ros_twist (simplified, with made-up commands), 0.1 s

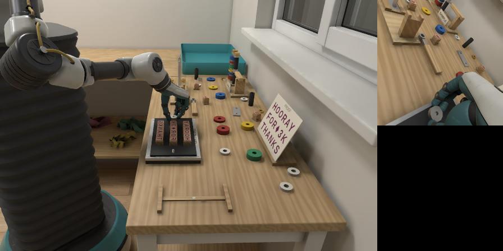R 328 -389 44, 0 0 -100, 100 -4 0, 21, tips 15 25 124, 24 60 126, 6 61 126, -10 40 66, -21 39 59. Base. Camera -242 -1078 473, 60 65 -46, 74 -67 2

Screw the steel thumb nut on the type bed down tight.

twist: {linear: {x: 0.000, y: 0.000, z: 0.000}, angular: {x: 0.01, y: 0.00, z: -0.70}}
gripper: {position: 0.001}
thumb: {thumb_x: 0.015, thumb_y: 0.118, thumb_z: -0.061}
index: {index_x: -0.011, index_y: -0.060, index_z: -0.028}
middle: {middle_x: -0.005, middle_y: -0.057, middle_z: -0.030}
ring: {ring_x: 0.000, ring_y: 0.000, ring_z: -0.010}
little: {little_x: 0.000, little_y: 0.000, little_z: -0.011}
cmd_vel: {linear: {x: 0.000, y: 0.000}, angular: {z: 0.00}}
